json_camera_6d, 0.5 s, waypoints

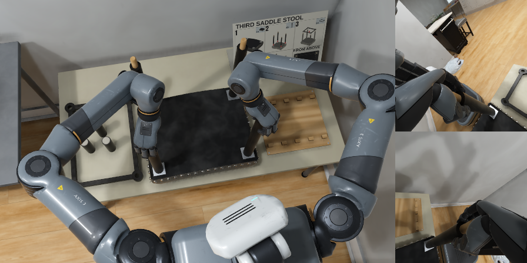R 205 -35 1170, -7 29 95, 79 61 -13, 30, tips 15 24 123, 26 71 125, 6 70 124, -14 63 121. L -160 32 1147, 3 24 97, 17 -96 23, 30, tips 17 -24 123, 26 -69 124, 6 -71 125, -14 -66 121. Base. Camera 1550, 0 -34 -94
{"right": {"position": [0.205, -0.035, 1.170], "rotation": [0.614, -0.740, 0.272, 0.786, 0.605, -0.128], "gripper": 0.030, "thumb": [0.015, 0.024, 0.123], "index": [0.026, 0.071, 0.125], "middle": [0.006, 0.070, 0.124], "ring": [-0.014, 0.063, 0.121]}, "left": {"position": [-0.160, 0.032, 1.147], "rotation": [-0.985, -0.159, 0.069, 0.171, -0.958, 0.231], "gripper": 0.030, "thumb": [0.017, -0.024, 0.123], "index": [0.026, -0.069, 0.124], "middle": [0.006, -0.071, 0.125], "ring": [-0.014, -0.066, 0.121]}, "base": [0.000, 0.000, 0.000]}

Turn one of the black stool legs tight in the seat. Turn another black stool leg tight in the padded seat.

{"right": {"position": [0.207, -0.035, 1.168], "rotation": [0.953, -0.287, 0.096, 0.302, 0.921, -0.246], "gripper": 0.016, "thumb": [0.021, 0.045, 0.117], "index": [0.025, 0.054, 0.120], "middle": [0.006, 0.064, 0.122], "ring": [-0.014, 0.064, 0.121]}, "left": {"position": [-0.158, 0.032, 1.146], "rotation": [-0.690, -0.680, 0.247, 0.719, -0.684, 0.126], "gripper": 0.015, "thumb": [0.018, -0.045, 0.117], "index": [0.025, -0.058, 0.121], "middle": [0.006, -0.064, 0.122], "ring": [-0.015, -0.066, 0.121]}, "base": [0.000, 0.000, 0.000]}
